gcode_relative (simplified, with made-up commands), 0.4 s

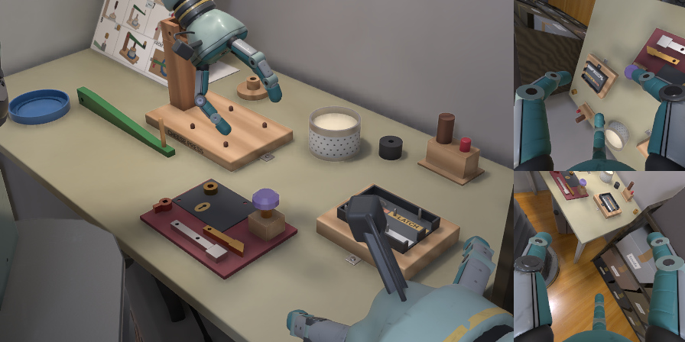R 429 -105 1062, 19 74 -65, 95 -30 -6, 142, tips 0 -82 147, 71 41 147, -71 41 147. L 388 467 967, 48 -49 -73, -87 -15 -47, 96, tips 0 61 147, 47 -27 147, -47 -27 147. Base. Camera 285 -449 1448, 9 83 -55, 99 -13 -4

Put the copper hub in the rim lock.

T2 G91 G1 X-26.6 Y5.9 Z-28.5 A8.1 B1.1 C-6.1 S65.5
T2 M100 (thumb) 0.0 -10.1 0.0
T2 M100 (index) -11.9 7.1 0.0
T2 M100 (middle) 12.0 7.1 0.0
